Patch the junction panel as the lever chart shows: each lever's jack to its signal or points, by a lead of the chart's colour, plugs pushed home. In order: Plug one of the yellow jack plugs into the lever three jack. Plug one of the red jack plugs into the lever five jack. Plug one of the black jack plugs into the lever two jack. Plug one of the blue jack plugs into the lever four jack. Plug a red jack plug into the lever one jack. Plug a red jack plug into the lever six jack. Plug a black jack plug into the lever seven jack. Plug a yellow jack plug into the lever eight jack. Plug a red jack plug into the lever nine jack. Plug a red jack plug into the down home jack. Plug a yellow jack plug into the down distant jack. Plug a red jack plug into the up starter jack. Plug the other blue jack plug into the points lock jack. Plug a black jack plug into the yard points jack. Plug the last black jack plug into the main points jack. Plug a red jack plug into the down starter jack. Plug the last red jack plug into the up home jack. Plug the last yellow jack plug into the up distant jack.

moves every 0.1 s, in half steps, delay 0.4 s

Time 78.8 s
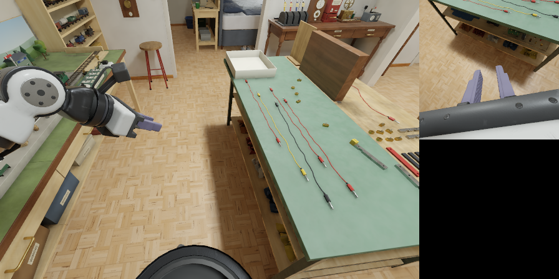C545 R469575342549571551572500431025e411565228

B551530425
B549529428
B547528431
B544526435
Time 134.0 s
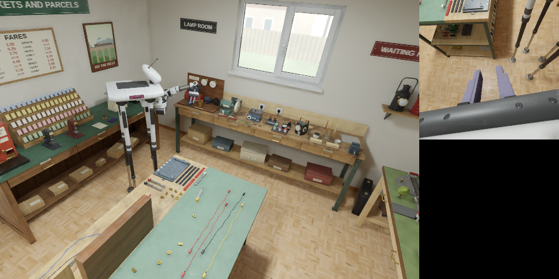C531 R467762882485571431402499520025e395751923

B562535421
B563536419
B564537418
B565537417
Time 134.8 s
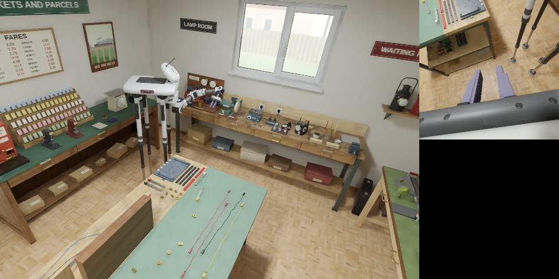C531 R527762855456571445421499562025e477751925

B563536419
B562535421
B560534423
B557533427
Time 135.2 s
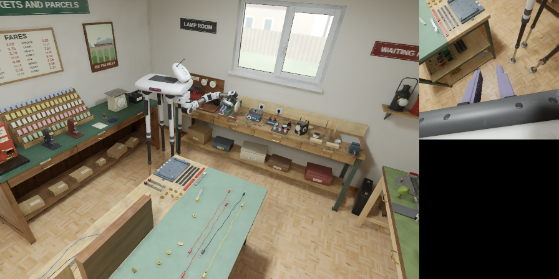C531 R553762830444571458439499579025e522751910

B554532430
B551530434
B547528439
B543526444
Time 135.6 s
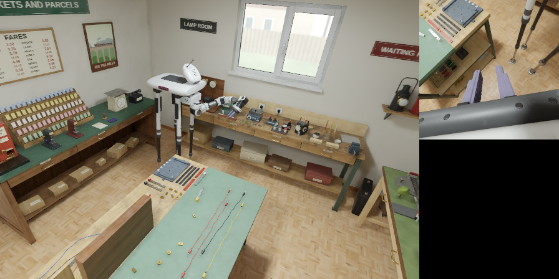C531 R569762804436571470457499590025e559751886

B539524449
B535522454
B531520460
B526517466
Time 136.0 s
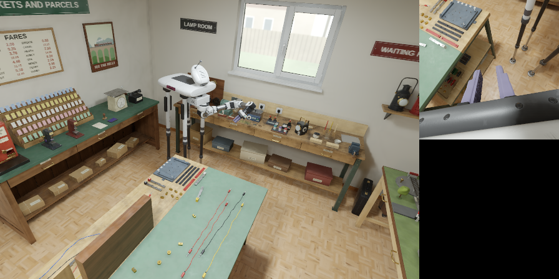C531 R580762774431571485478499598025e585751859

B521513472
B516510479
B511507486
B505504492
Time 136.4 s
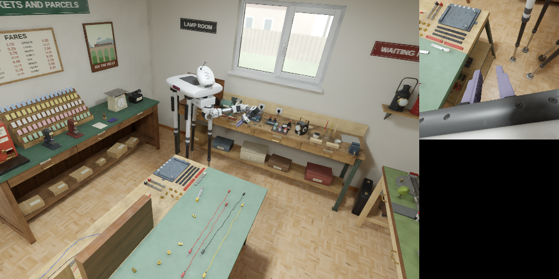C531 R583762754430571495492499600025e600751838

B502502497
B504502500
B509504501
B514508500
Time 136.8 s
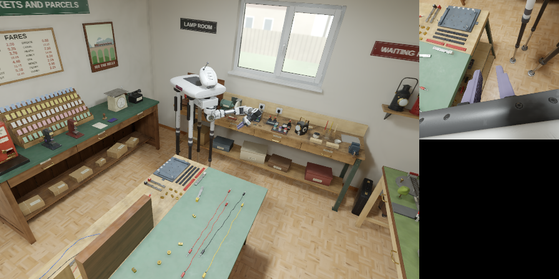C531 R584762745430571499498499600025e607751827

B519511499
B524513499
B528515499
B532517499
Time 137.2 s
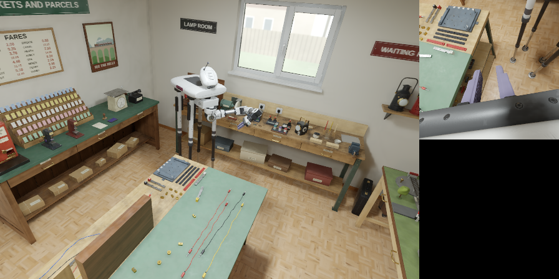C531 R585762743430571499499499600025e608751826

B537519499
B541521499
B544524498
B547526498
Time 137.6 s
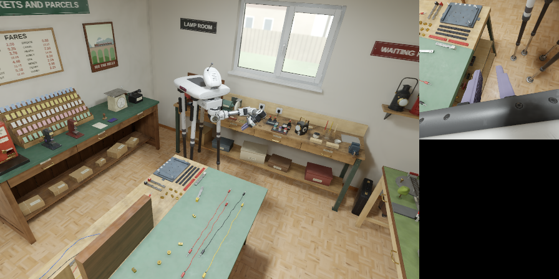C531 R595762738430571500499499600025e618751821

B551527498
B554529499
B557530498
B559532498
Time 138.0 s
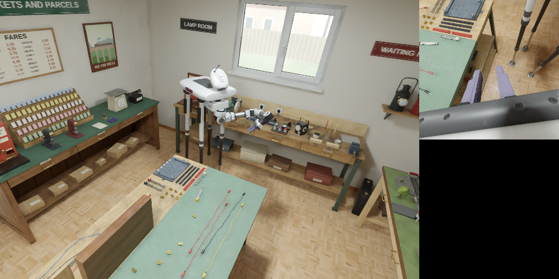C531 R612762729430571500499499600025e635751812

B562533498
B563534498
B565535498
B566535498
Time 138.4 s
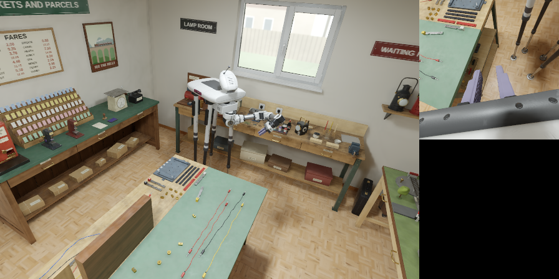C531 R634762718430571500500499600025e658751800

B567536498
B567536498
B568536498
B568536498
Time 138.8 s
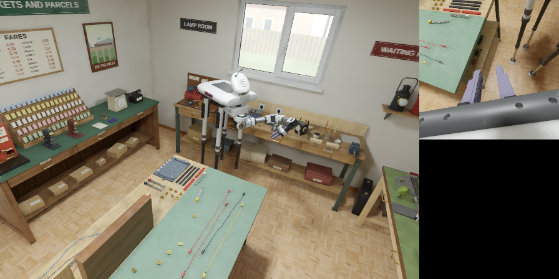C531 R661762704430571501500499600025e685751786

B567536498
B566535498
B564534498
B563534498
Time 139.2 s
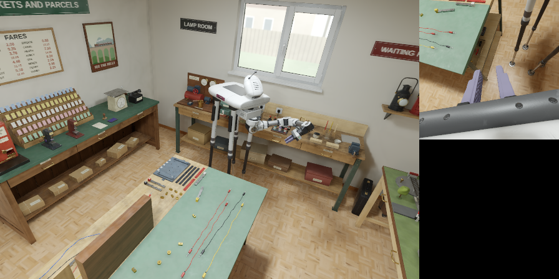C531 R689762688430571501501499600025e714751771

B561533498
B559532498
B556530498
B554528498
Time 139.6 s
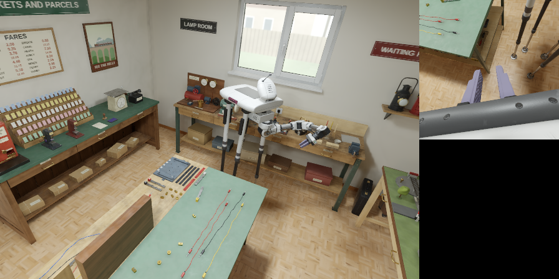C531 R716762673430571502502499600025e742751755

B551527499
B547525499
B543524499
B540521499
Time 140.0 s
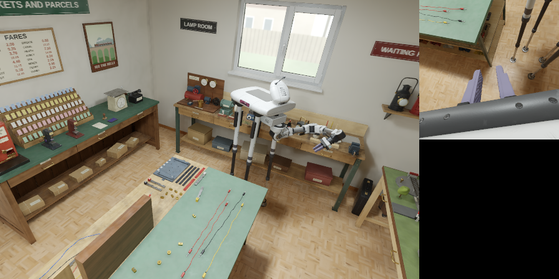C531 R741762659430571502502499600025e767751741

B536519499
B532517499
B527515499
B522512499
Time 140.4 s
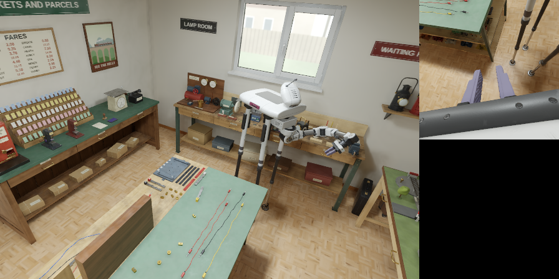C531 R761762648430571502503499600025e787751730

B518509499
B513507499
B509505500
hold
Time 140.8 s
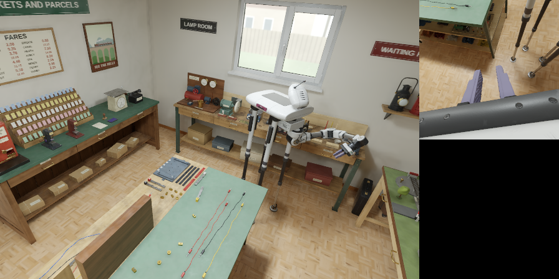C531 R773762641430571503503499600025e801751722

B502501498
B503503493
B507506487
B510509481
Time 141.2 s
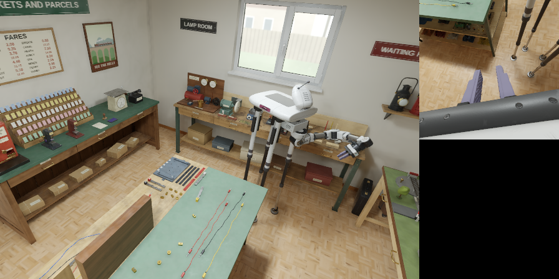C531 R780762637430571503503499600025e807751719

B513512476
B516514471
B519516465
B522519460
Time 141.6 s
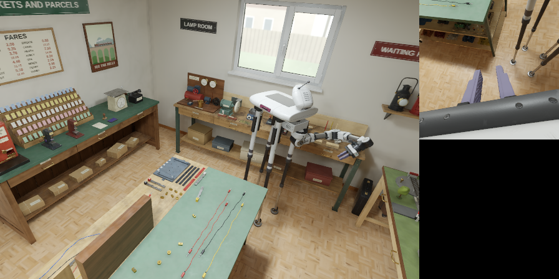C531 R780762636430571503504499600025e808751716

B524521455
B527523450
B529525446
B532527442
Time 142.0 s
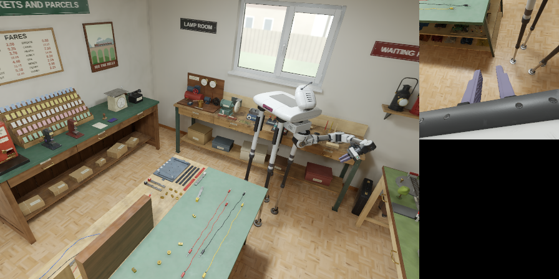C531 R777762625430571510513499599025e812751704

B534528438
B537529433
B538531430
B540533427
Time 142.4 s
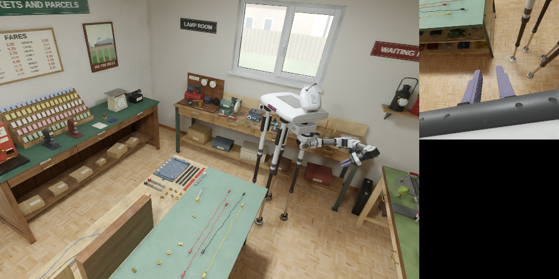C531 R771762609432571520527499596025e817751682

B542534425
B544535422
B545535419
B545536417
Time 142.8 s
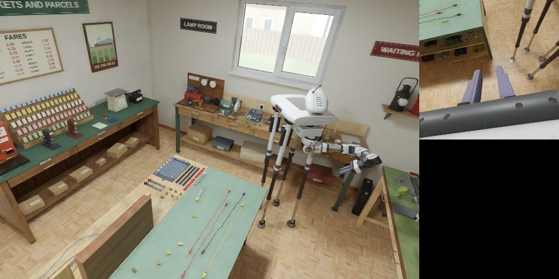C531 R759762589438571532545499589025e818751651

B546537416
B547538416
B548538415
B548538414
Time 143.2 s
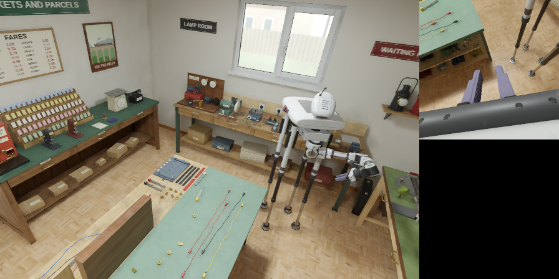C531 R743762570445571544562499578025e812751615

B548537414
B547537415
B547537415
B546537416
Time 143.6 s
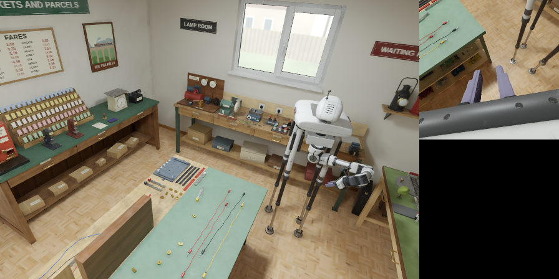C531 R716762551459571558581499558025e796751580

B545537418
B544536420
B543534422
B542533425
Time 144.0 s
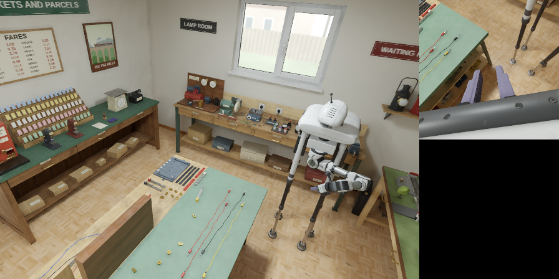C531 R686762541475571566593499536025e772751548

B540532428
B538531431
B535530435
B533528439
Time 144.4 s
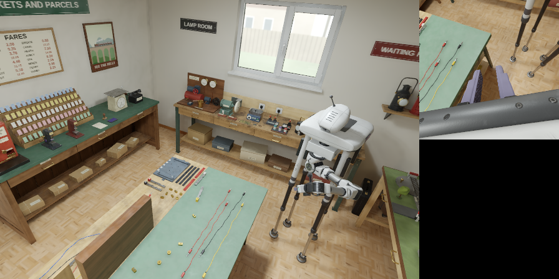C531 R658762539492571570599499513025e742751525

B531526443
B529524447
B527522451
B524520456
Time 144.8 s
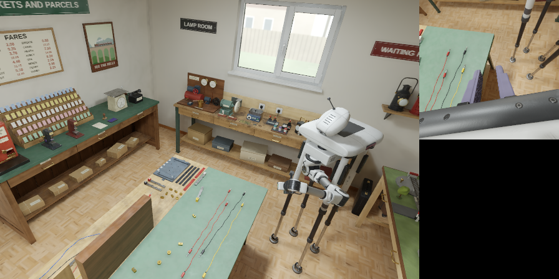C531 R633762542506571570600499492025e713751512

B521518461
B517516466
B515514472
B512511478
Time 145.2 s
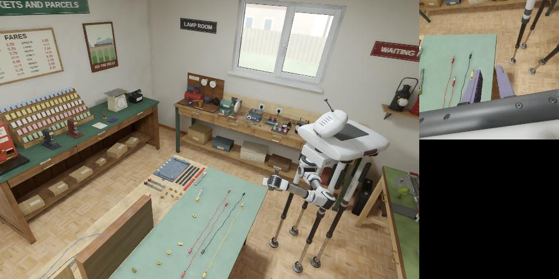C531 R614762548517571568597499476025e689751505

B509508483
B506505488
B503503494
hold
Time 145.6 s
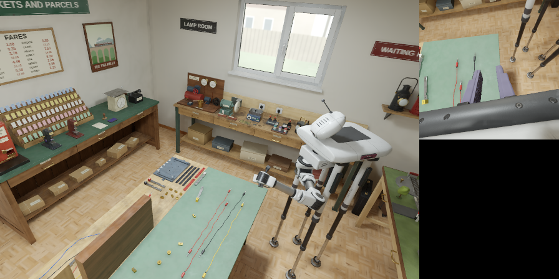C531 R603762554524571566594499466025e673751503

hold
hold
hold
hold
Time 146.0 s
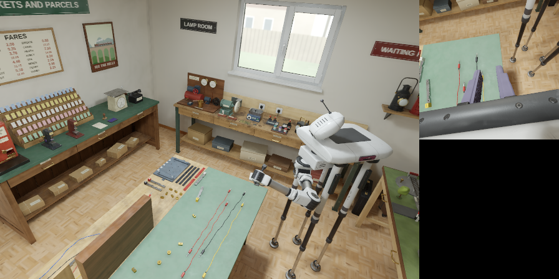C531 R599762556527571565593499463025e667751503

hold
R492514504500502500518
R482532509
R467562517500504500500
R455588525500506500500
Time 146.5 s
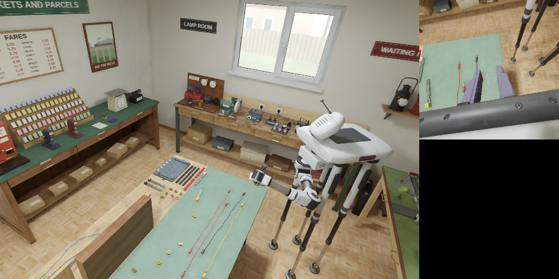C531 R599762556526571565593499463025e667751503

R447604528500508500500e448550512
R443610528500508500500e447546516
R443610530500508502500e445546518
R445610530500508502500
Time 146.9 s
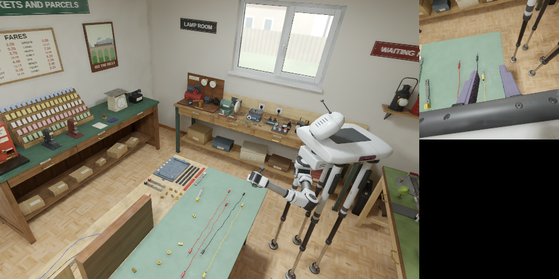C531 R597767557527571565593499462037e663755503

R445610530500508502500
R445610528500508500500
R443610530500506500500
R443610530500506502500
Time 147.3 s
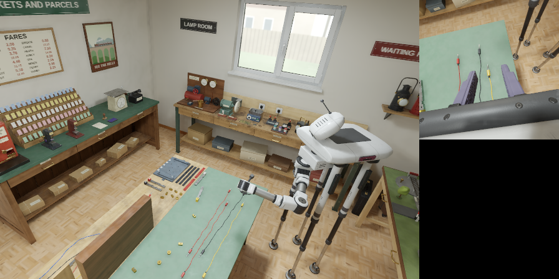C531 R584792564532571563590499456043e652766507

R441608530500506502500
R439604532498506502500
R441594532
R447578528500502500500
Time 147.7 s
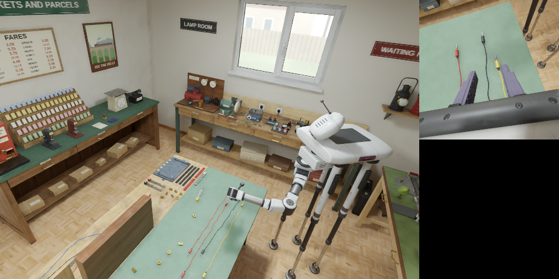C531 R572815570536570562587499450043e639777514

R463554519
R476534511
R488514506
R496504502
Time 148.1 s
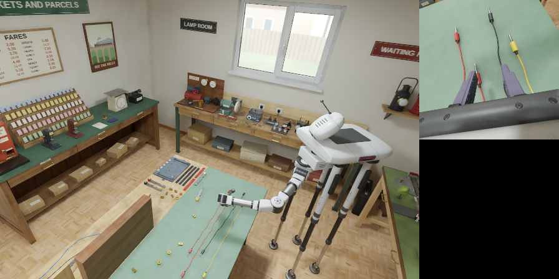C531 R561834575538571560585500447043e626786527

hold
hold
hold
hold
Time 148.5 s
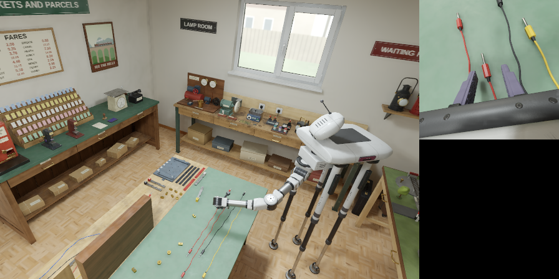C531 R554845579539570560584500446043e620789535

hold
R498498500
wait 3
R502502502500500500479
R502504506500496500500
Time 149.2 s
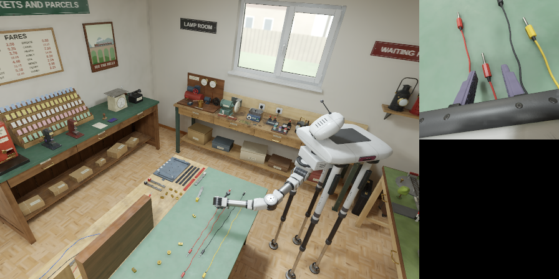C531 R554845579538570560584500446043e620789534

R502506508500494500500
R500508506500494500500e508496494
R500508506500496500500e504498498
R500506508500494500500
R500508510500494500500
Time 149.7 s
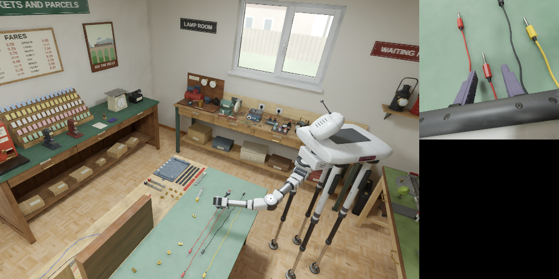C531 R554845580538570560585500447043e620790534

R500508506498494500500
R502510506
R502510504
R500512502
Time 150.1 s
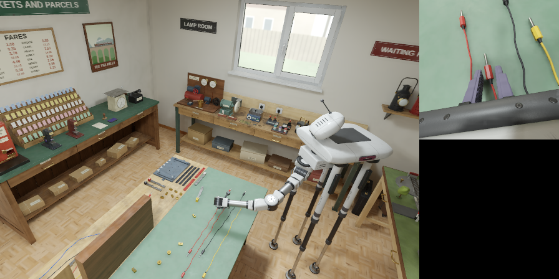C531 R554847582535570562587500451022e621790533

R500512500
R500512500
R500510500
R500512500
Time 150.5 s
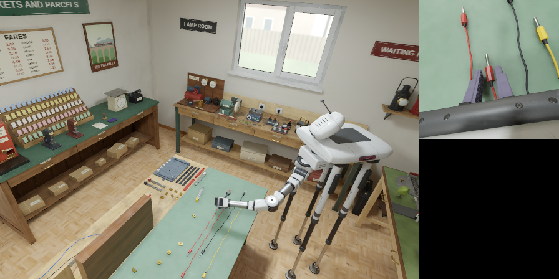C531 R554848583533571562588499453022e622791533

R500512500
R500500500
hold
hold
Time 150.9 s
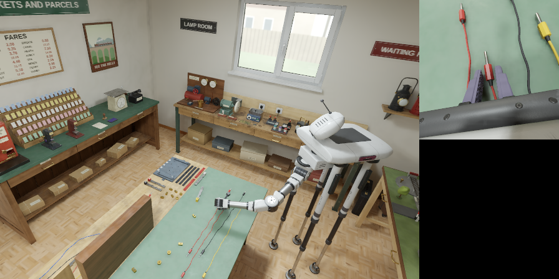C531 R554851583534571562588499453022e622792534

hold
hold
hold
R500498500500500500477
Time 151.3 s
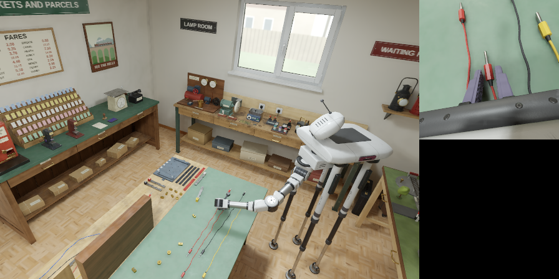C531 R554851583534571562588499453022e622792534

hold
hold
R500498500
hold
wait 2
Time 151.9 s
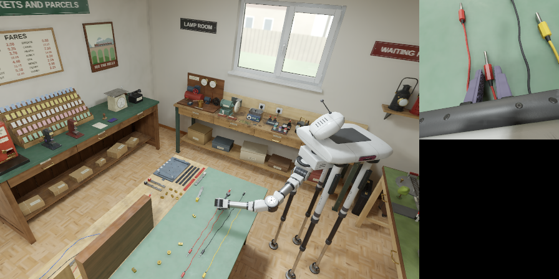C531 R554851583534571562588499453014e622792533

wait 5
R500502500
hold
hold
hold
R500482500
R500458500
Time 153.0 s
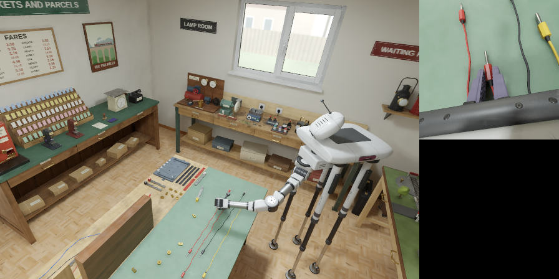C531 R554851583534571562588499453013e622792533

R500422500502496500500
R504392504504494500500
R506372508508488498500
R508366516512480494500
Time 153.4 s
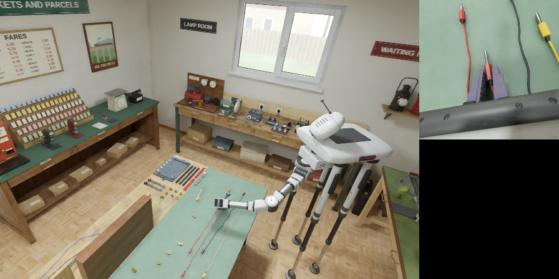C531 R554851583534571562588499453013e622792533

R509366518514476494500
R509364518514476494500e531460465
R511364518514476494500e529460469
R511364518514476496500e531462471
